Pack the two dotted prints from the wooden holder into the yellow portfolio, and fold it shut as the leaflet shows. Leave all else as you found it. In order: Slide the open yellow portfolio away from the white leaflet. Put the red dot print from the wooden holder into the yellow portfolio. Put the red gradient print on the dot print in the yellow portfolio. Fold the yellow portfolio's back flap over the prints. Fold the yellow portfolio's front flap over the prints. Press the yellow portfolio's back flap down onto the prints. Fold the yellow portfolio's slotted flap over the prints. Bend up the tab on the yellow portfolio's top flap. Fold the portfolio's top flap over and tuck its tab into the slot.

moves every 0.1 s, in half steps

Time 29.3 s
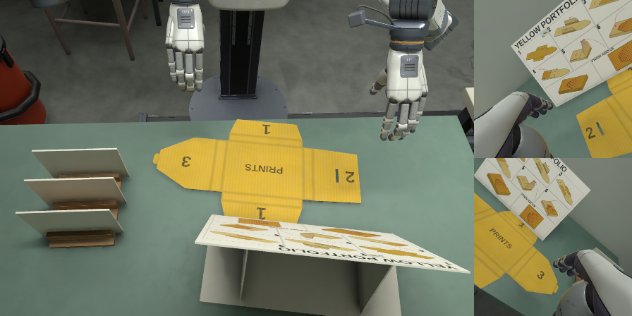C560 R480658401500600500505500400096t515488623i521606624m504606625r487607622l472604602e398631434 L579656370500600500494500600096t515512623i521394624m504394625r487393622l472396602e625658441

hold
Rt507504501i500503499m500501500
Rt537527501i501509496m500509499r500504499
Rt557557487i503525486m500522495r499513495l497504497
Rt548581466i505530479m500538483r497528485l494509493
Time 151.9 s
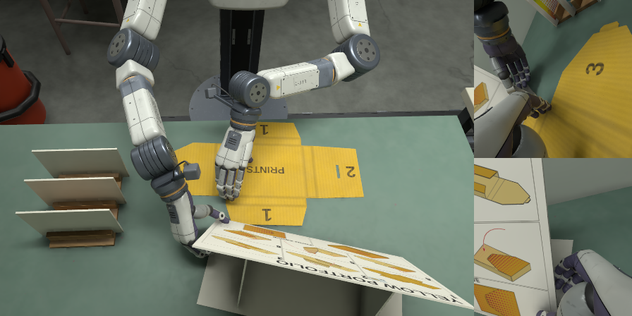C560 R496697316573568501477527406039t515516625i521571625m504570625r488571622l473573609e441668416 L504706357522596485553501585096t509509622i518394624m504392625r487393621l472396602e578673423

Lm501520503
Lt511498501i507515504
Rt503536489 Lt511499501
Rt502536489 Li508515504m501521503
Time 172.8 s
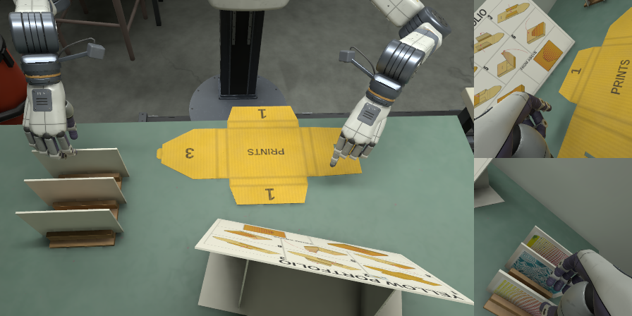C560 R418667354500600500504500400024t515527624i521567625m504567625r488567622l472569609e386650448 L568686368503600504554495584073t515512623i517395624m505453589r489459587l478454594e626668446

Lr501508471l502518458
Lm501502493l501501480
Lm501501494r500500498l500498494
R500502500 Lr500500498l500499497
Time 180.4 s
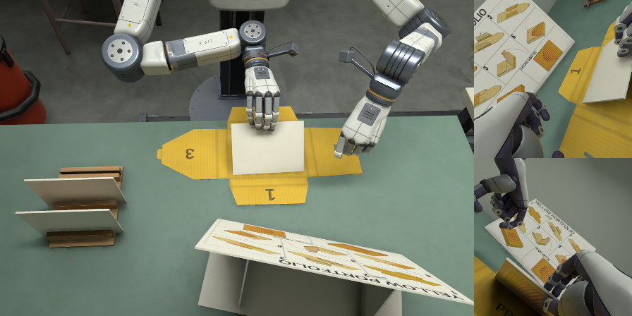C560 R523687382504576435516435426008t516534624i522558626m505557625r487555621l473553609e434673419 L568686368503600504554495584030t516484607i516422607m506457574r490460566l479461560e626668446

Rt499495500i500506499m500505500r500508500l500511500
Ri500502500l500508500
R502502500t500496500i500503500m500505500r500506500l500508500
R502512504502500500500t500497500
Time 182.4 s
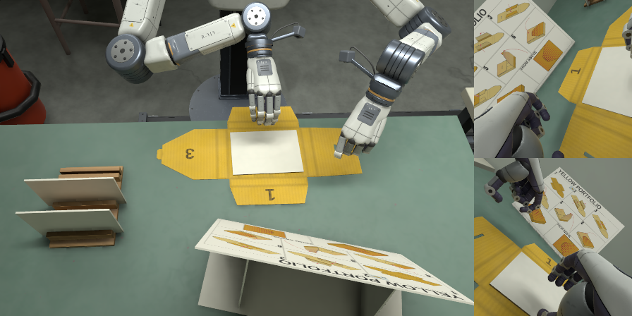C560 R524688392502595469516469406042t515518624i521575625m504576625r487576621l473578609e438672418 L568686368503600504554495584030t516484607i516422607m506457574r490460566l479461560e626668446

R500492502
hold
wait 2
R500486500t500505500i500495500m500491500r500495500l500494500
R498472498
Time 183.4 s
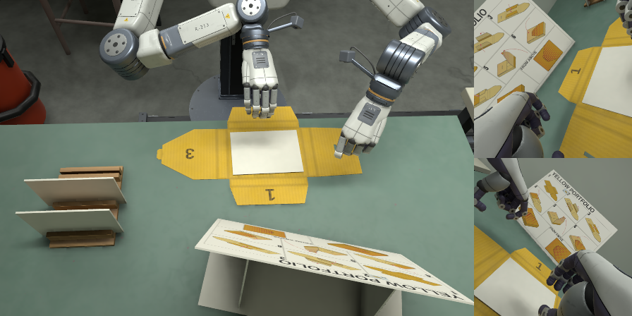C560 R519679387502596471516471406028t515524624i521567625m504567625r487568621l473569609e435667417 L568686368502600504554495584030t516484607i516422607m506457574r490460566l479461560e626668446

R413472423512506501500t500501500
R411474419512504501500t500508499i500496499m500498500
R411476421512504499500t500502500i500499500m500500501
R411474419510504499500t501508498i500496499m500498499
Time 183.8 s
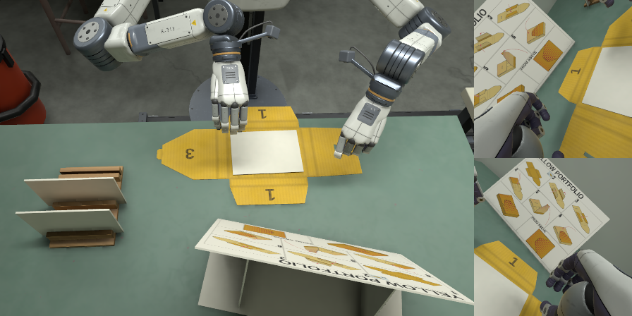C560 R501673372501598480513480403020t515530624i521564625m504566625r487567621l473569609e421662421 L568686368502600504554495584030t516484607i516422607m506457574r490460566l479461560e626668445

R411474419510504501500t500498501i500502501m500501500
R411474419510504501500e465472513
R411474419512504501500m500501501e471470509
R411474419512506499500i500501500e482470504
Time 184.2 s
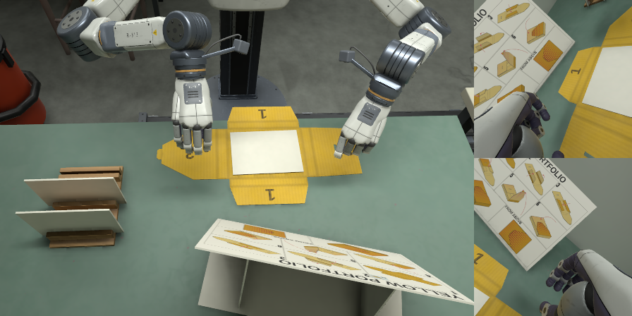C560 R483668356500599488511488401023t515528625i521566626m504567625r487567621l473569609e414657423 L568686368503600504554495584030t516484607i516422607m506457574r490460566l479461560e626668445

R411474419510506499500t500499500
R411476421510504501500
R407478425510504501500
R405480427508504501500
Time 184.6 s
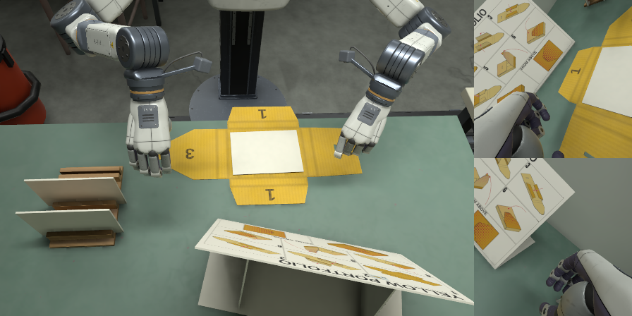C560 R465663341500600496507496400024t515527625i521566626m504567626r487567621l473569609e413652423 L568686368503600504554495584030t516484607i516422607m506457574r490460566l479461560e626668445

R402486432506504501500
R397492438504502500500
R391496445
R388500453
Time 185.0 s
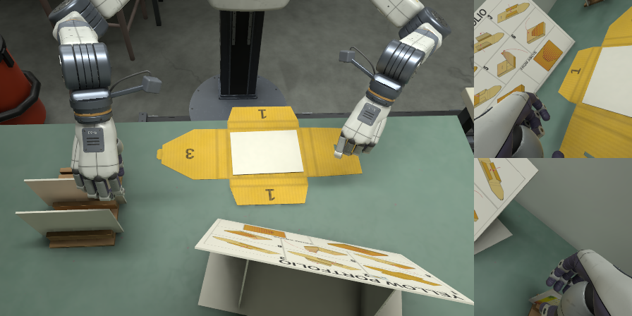C560 R445661328501600500506500400024t515527625i521566626m504567626r487567621l473569609e414647422 L568686368503600504554495584030t516484607i516422607m506457574r490460566l479461560e626668445

R388504457500502502500
R393504460
R415510468
R440516476
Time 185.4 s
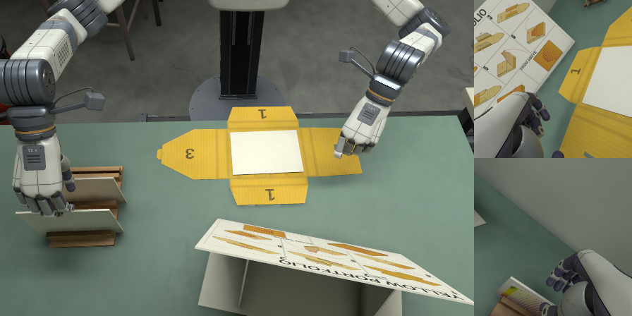C560 R424662320500600500505500400024t515527625i521566626m504567626r487567621l473569609e415643421 L568686368503600504554495584030t516484607i516422607m506457574r490460566l479461560e626668445

R467526487
R486526495
R498520500
R500508500500500500500
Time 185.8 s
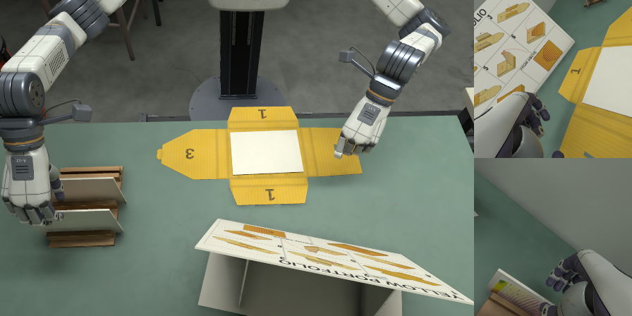C560 R419667319500600500505500400024t515527625i521566626m504567626r487567621l473569609e416644421 L568686368503600504554495584030t516484607i516422607m506457574r490460566l479461560e626668445

hold
hold
hold
hold
R500508500
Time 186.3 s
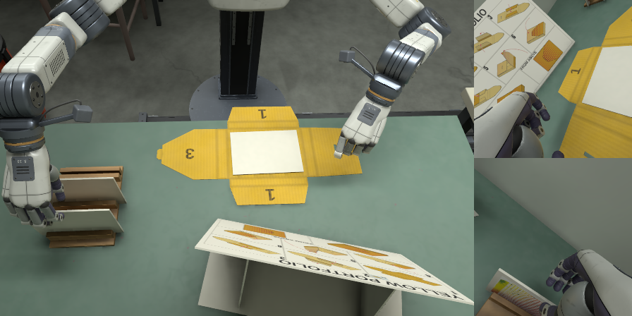C560 R420667319500600500505500400024t515527625i521566626m504567626r487567621l473569609e416644421 L568686368503600504554495584030t516484607i516422607m506457574r490460566l479461560e626668445

R500518500e491506507
R500530500
R500534500
R500532500
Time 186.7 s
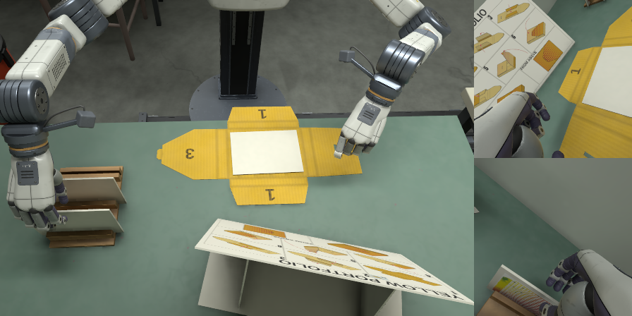C560 R420672319500600500505500400024t515527625i521566626m504567626r487567621l473569609e415646421 L568686368503600504554495584030t516484607i516422607m506457574r490460566l479461560e626668445

R500526500
R500514500
hold
hold
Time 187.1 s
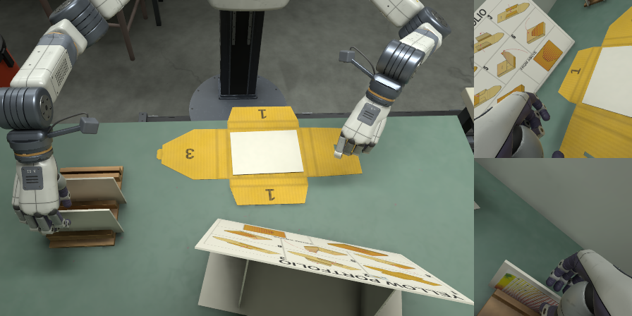C560 R420675319500600500505500400024t515527625i521566626m504567626r487567621l473569609e414648422 L568686368503600504554495584030t516484607i516422607m506457574r490460566l479461560e626668446

Rt500506500i500494500m500494500r500496500l500495500
hold
Rt500506500i500494500m500494500r500496500l500495500
Rt500505500i500494500m500494500r500496500l500495500
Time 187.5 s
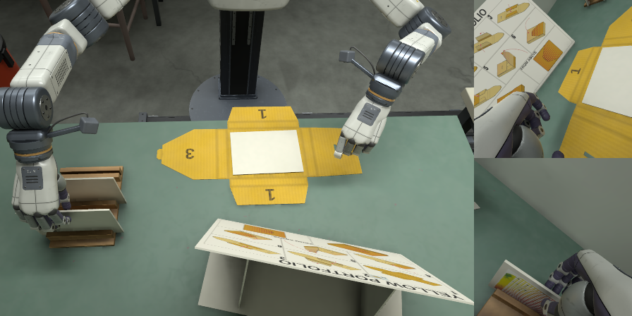C560 R420676319500600500505500400011t515533625i521560626m504560626r487563621l473563609e414648422 L568686368503600504554495584030t516484607i516422607m506457574r490460566l479461560e626668446

Rt500505500i500494500m500494500r500496500l500495500
Rt500505500i500494500m500494500r500496500l500495500
Rt500505500i500494500m500494500r500496500l500495500
Rt500503499m500498499r500494500l500494500
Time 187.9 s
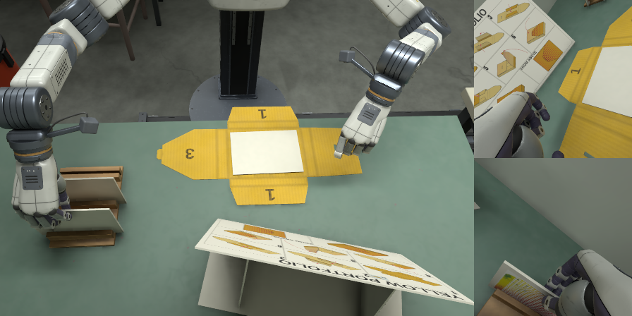C560 R420675319500600500505500400001t515537625i521554627m504554626r487557621l473557609e414648422 L568686368503600504554495584030t516484607i516422607m506457574r490460566l479461560e626668446

Rt501509496i500495497m500498498r500490500l500492500
Rt502517493i499492496m500496497
Rt502523490i499490494m500495497r501495499
Rt502522491i499490495r501496498
Ri499490496r501495498
